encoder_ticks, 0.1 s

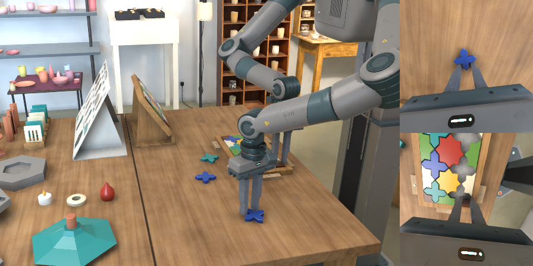R joints 48 -1 -103 99 -133 87 16, 324 128 33, 0 0 -100, -100 0 0, 23. L joints 51 52 -88 95 61 -64 -21, 514 357 19, 0 0 -100, 94 34 0, 30. Torso joints 908. Base. Camera 893 1299 683, -22 -89 -40, -97 24 1
2599,2040,880,3169,534,3037,2225,23,2626,2643,1046,3126,2748,1322,1805,30,908,0,0,2048

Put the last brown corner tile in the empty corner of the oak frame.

2599,2040,880,3169,535,3038,2224,33,2626,2642,1046,3124,2749,1322,1803,0,908,0,0,2048
